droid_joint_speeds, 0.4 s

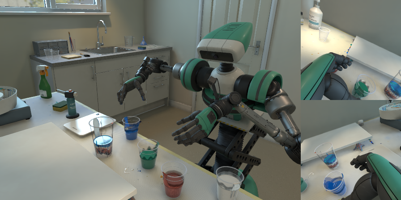R joints -31 91 63 133 -114 48 -77, 554 -219 157, 38 67 -64, 87 -49 0, 92, tips 15 -7 124, 21 101 125, 4 100 125, -13 101 121, -27 99 105. L joints 60 49 -28 127 33 -70 107, 619 132 160, 51 -69 -51, -82 -57 -3, 89, tips 15 5 124, 21 -99 125, 4 -99 125, -12 -99 122, -28 -99 105. Torso joints 107. Camera 1169 606 535, -62 -70 -35, -75 66 0

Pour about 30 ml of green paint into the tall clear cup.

[0.00, 0.00, 0.00, 0.00, 0.00, 0.00, 0.00, 0.04, 0.000, 0.000, 0.000, 0.000, 0.000, 0.000, 0.000, 0.000, 0.000, 0.000, 0.000, 0.000, 0.000, 0.000, 0.000, 0.03, -0.34, -0.28, -0.26, -0.42, -0.06, 0.12, 0.07, 0.000, 0.000, 0.000, 0.000, 0.000, 0.000, 0.000, 0.000, 0.000, 0.000, 0.000, 0.000, 0.000, 0.000, 0.000, 0.000]
